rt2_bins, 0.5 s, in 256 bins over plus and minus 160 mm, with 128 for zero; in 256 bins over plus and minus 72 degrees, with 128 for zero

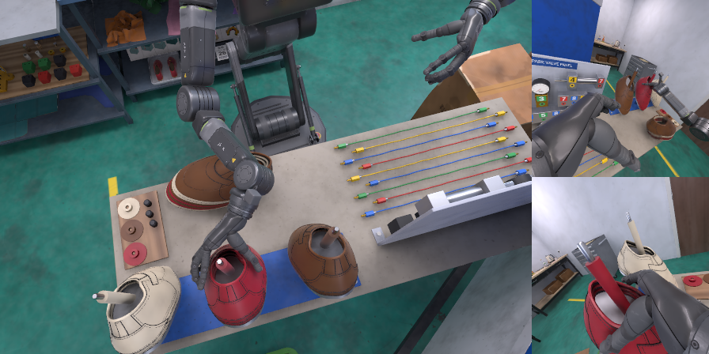R 711 -382 259, 89 -8 -45, -7 -100 4, 96, tips 15 -19 120, 21 110 123, 4 112 123, -13 123 112, -27 107 101. L 392 218 378, -19 -83 -53, -96 26 -7, 96, tips 16 12 123, 21 -102 125, 3 -106 126, -13 -107 122, -27 -102 104. Base. Camera 808 -312 993, -37 11 -92, 33 94 -2

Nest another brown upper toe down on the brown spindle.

0 111 132 127 129 141 130 0 129 130 129 128 127 128 129 126 128 128 123 132 127 129 126 128 128 128 128 128 128 0 128 128 128 128 128 128 128 128 128 128 128 128 128 128 128 128 128 128
